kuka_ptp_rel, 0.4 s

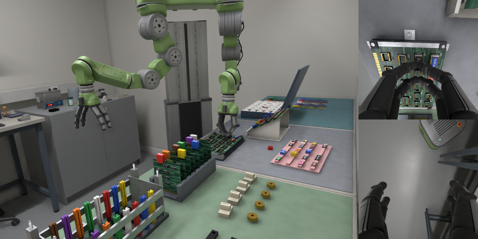R joints 65 -30 74 69 121 147 1, 226 -519 141, 0 0 -100, 57 82 0, 126, tips 18 -74 147, 18 74 147, -18 74 147, -18 -74 147. L joints -25 -34 25 116 139 124 27, 301 81 49, 10 -9 -99, 72 70 1, 0, tips 18 4 146, 18 -8 146, -18 -6 147, -18 6 147. Torso joints 820. Base. Camera 1348 -354 425, -95 19 -26, 21 98 -6

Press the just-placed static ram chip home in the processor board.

R: PTP_REL {A1 -0.07, A2 -0.04, A3 0.12, A4 -0.03, A5 -0.10, A6 0.10, A7 -0.02}
L: PTP_REL {A1 0.08, A2 0.20, A3 -0.64, A4 -0.27, A5 0.63, A6 -1.06, A7 0.50}
